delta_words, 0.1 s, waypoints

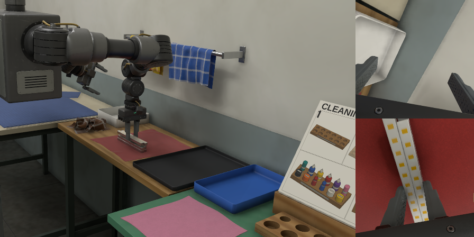R -163 553 1652, 0 100 0, -79 0 -61, 27. L -357 401 2009, 62 50 61, 22 -85 47, 110. Base. Camera 598, 1 27 96, 100 -5 0

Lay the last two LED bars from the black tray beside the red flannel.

R down 5 close 5 L away 1 tipaway 0 B501500500
